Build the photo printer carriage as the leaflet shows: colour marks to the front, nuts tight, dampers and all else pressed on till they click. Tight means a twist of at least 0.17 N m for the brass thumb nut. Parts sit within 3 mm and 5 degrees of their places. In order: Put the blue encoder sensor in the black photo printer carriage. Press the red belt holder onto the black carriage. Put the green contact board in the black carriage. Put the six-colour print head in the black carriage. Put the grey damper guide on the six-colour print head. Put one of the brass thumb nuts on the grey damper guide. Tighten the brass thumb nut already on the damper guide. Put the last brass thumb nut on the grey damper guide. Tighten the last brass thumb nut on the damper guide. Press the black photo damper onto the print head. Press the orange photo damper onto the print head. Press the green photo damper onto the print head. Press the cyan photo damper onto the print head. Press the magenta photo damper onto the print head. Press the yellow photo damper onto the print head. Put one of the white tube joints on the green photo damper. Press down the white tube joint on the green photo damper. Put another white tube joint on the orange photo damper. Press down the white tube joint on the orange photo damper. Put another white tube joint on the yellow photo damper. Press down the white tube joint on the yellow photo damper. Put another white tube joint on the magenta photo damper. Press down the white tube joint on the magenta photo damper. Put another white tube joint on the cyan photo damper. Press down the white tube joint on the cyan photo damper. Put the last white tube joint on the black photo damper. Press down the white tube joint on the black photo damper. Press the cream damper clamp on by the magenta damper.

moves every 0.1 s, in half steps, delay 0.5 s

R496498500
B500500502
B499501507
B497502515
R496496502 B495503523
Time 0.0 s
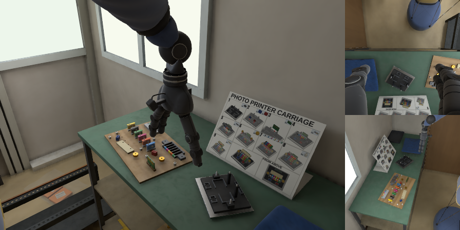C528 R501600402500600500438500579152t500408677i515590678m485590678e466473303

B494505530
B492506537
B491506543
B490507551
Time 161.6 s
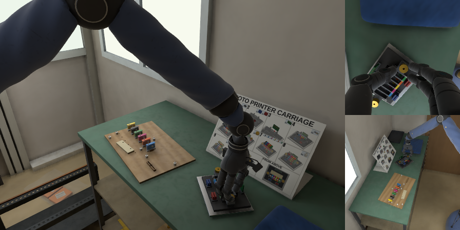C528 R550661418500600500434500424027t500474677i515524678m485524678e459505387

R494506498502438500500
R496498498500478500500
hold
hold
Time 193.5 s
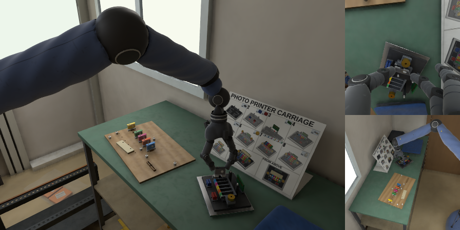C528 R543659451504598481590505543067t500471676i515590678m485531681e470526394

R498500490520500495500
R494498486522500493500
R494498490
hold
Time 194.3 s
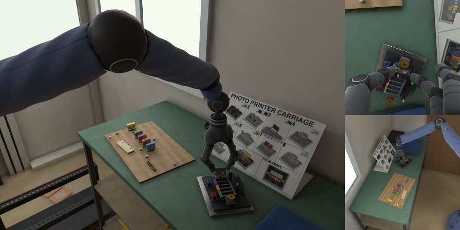C528 R543660450507600494590496543067t500471676i515590678m485531681e470526381

R496498494508500498500
R496502492516500496500
R496502492
R496504496
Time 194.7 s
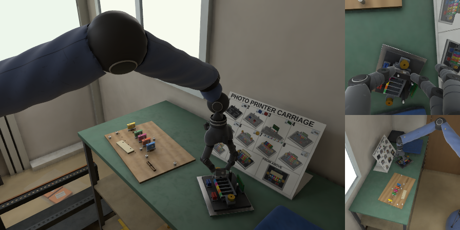C528 R544660451507600495590496543067t500472676i515590678m485531681e470526380

R496506502
R496506502
R498504500
hold
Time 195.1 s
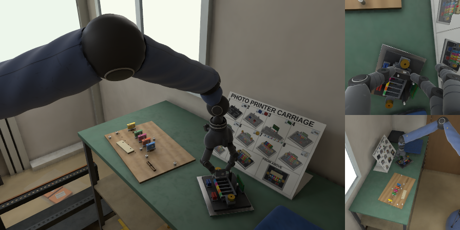C528 R543661449509600502590491542066t500472676i515590678m485531681e470527372

R498498500
R498494500t500496502
Rt500494503
Rt500494503
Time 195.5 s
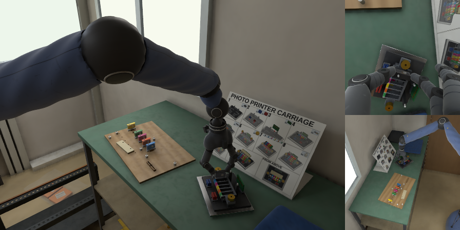C528 R543662449509600502590491542066t500472676i515590678m485531681e470528371

R494498500t500497501
Rt500501499
Rt500504498
R494498500
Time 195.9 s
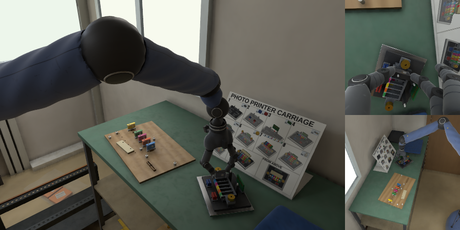C528 R544662449509600502590491542068t500470677i515590678m485530681e470528371

Rt500503499
Rt500505498
Rt500489499m500508500
Rt500486499m500511500
Rt500484500m500511500
Rt500493500m500506499
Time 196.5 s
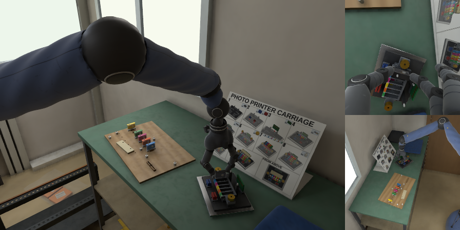C528 R544662449509600503590491542069t500468677i515590678m485529680e470528371

Rt500500501m500500499
Rt500504500m500497498
Rt500504500
Rt500503500
hold
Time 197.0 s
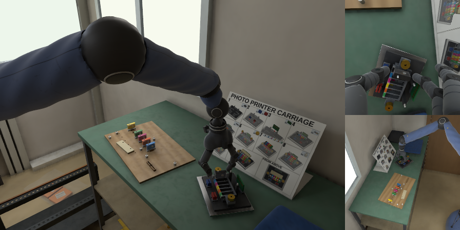C528 R543662449509600502590491542086t500455676i515590678m485538680e470528371

hold
hold
hold
hold
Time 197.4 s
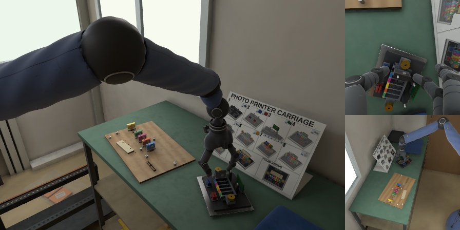C528 R543662449509600502590491542084t500457677i515590678m485537678e470528371

R496498504
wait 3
R496474500
R492452504
R473448519500498500500
R451456541500494502500
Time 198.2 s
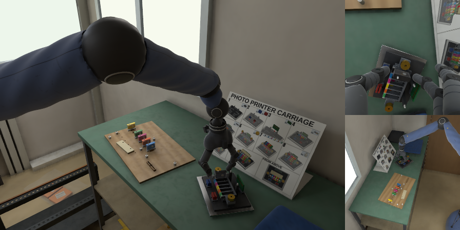C528 R543662450509600502590491542083t500458677i515590678m485537678e470528371

R430468558500490502500
R416478570500488502500
R408486575500486502500
R406490577498486504500
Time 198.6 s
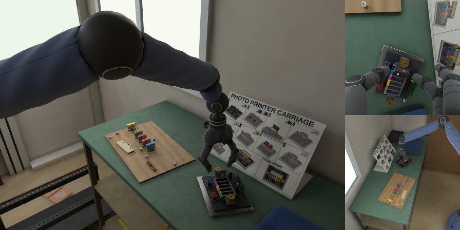C528 R542656450509600502590491542083t500458677i515590678m485537678e469525370

R404494577498486504500
R406496577500486504500
R406498575500486504500
R406500575500488504500
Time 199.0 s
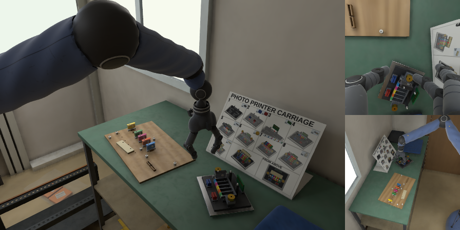C528 R527650464508600503587491549083t500458677i515590678m485537678e468521372

R406504575500488504500
R406506575500486504500
R408508573498486502500
R412510571498488502500
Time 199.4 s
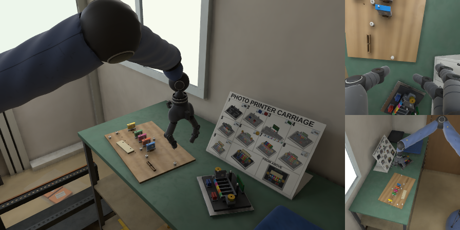C528 R507649481506600503581494558083t500458677i515590678m485537678e468521380

R418514566500488504500
R426516556500488504500
R441518546500492502500
R451522537500494500500
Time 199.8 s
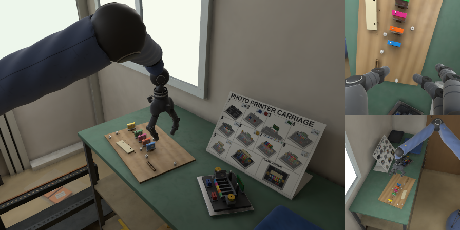C528 R486650497503600503575496566083t500458677i515590678m485537678e469524392

R469528521
R484528510
R496516500
hold
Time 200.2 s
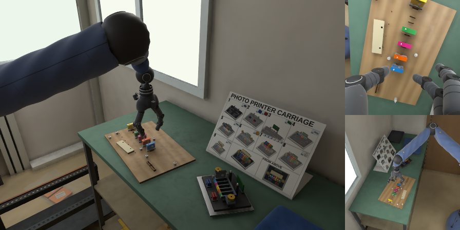C528 R470654512501600502569498573083t500458677i515590678m485537678e470530406

hold
R498496498
hold
hold
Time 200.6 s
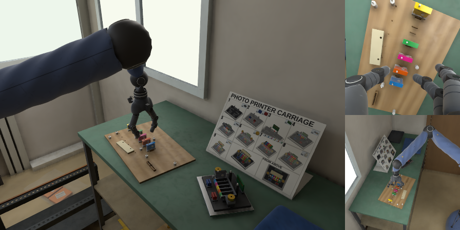C528 R464661516502600501567498574083t500458677i515590678m485537678e470535413

hold
R500496496
hold
hold
hold
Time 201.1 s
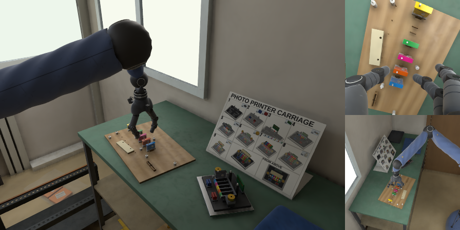C528 R464661516502600502567498574083t500458677i515590678m485537678e470535413

R500514494
R500530490500498500500
R500530492
R500522496
hold
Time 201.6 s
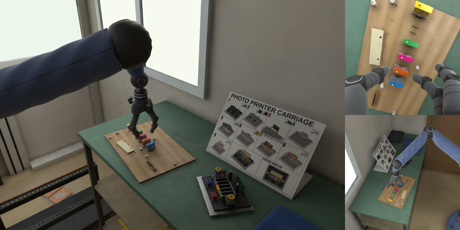C528 R464661516502600502567498574083t500458677i515590678m485537678e470535413

R498500498
hold
hold
Rt500512500m500490500
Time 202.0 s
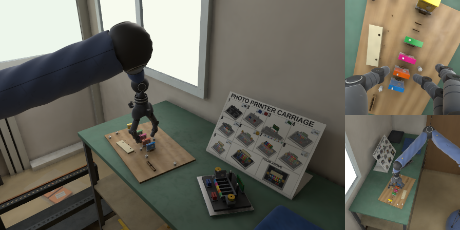C528 R465667515501600502567498574083t500458677i515590678m485537678e470536414

hold
Rm500490500
Rm500492500
Rt500505499m500489499
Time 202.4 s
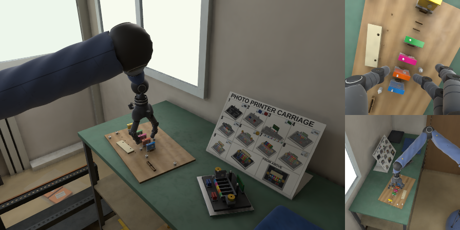C528 R465668515502600502567498574083t500458677i515590678m485537678e470537414

Rt500508498m500488498
Rt500511497m500486497
Rt500513496m500484495
Rt500515496
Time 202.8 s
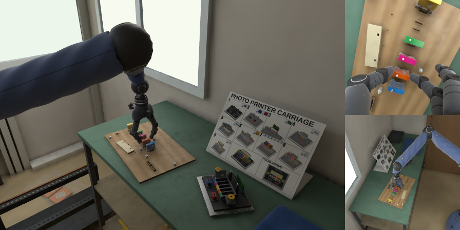C528 R465668515502600502567498574070t500467677i515590678m485529679e470537414

Rt500516496
hold
hold
R500476496
